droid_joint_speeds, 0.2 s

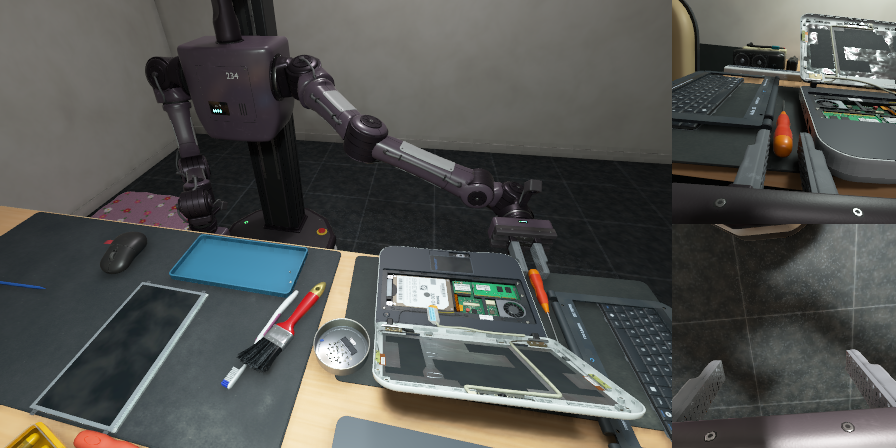R joints 14 -7 -37 91 10 -106 28, 442 32 552, 0 0 -100, 0 100 0, 110. L joints 72 40 113 43 -2 -81 75, 532 789 764, 100 7 -7, 7 -100 0, 25. Torso joints 463. Camera 1022 550 1227, -75 -20 -63, -23 97 -4

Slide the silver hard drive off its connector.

[0.00, 0.00, 0.00, 0.00, 0.00, 0.00, 0.00, 0.00, 0.10, -0.09, -0.09, 0.40, 0.02, -0.29, 0.02, 0.77, 0.000]
